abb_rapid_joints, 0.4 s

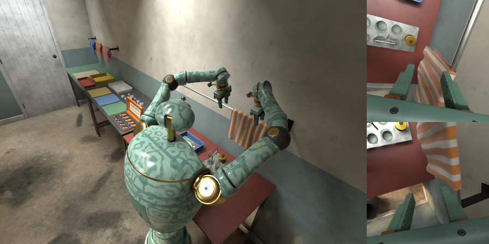R joints 133 20 -105 70 -105 110 -78, 551 -129 538, 29 0 -96, 96 0 29, 45. L joints 141 16 -120 69 -87 99 -77, 552 122 538, 29 1 -96, 96 0 29, 45. Torso joints 399. Base. Camera -332 -506 1084, 55 63 -55, 76 -65 2
T_ROB_R: MoveAbsJ [132.8,20.1,-104.7,70.0,-104.5,110.4,-78.2], vmax, fine, tool0;
T_ROB_R: g_MoveTo 44.6;
T_ROB_L: MoveAbsJ [140.8,15.7,-120.0,69.2,-86.8,99.4,-76.8], vmax, fine, tool0;
T_ROB_L: g_MoveTo 44.7;
Set_torso [399.0];
Set_base [0.0,0.0,0.0];

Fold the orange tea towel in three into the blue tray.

T_ROB_R: MoveAbsJ [129.5,16.9,-106.8,59.0,-104.7,109.3,-84.8], vmax, fine, tool0;
T_ROB_L: MoveAbsJ [133.9,6.9,-121.0,51.3,-86.7,101.5,-85.9], vmax, fine, tool0;
Set_base [0.0,-0.1,0.0];
